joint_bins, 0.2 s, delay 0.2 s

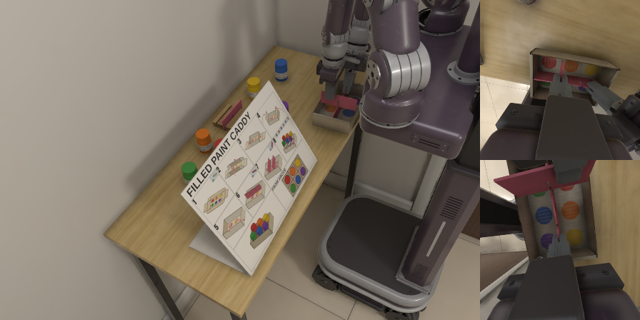R joints 11 8 93 76 66 26 -171, 271 -140 44, -4 42 -91, 100 8 -1, 2. L joints -45 31 42 97 1 10 49, 291 -45 88, 0 -1 -100, 8 -100 1, 2. Torso joints 778. Base. Camera -81 922 969, 41 -51 -75, -84 -53 -10

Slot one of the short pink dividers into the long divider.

128 128 128 128 128 128 128 0 128 131 129 126 128 126 128 0 128 128 128 128
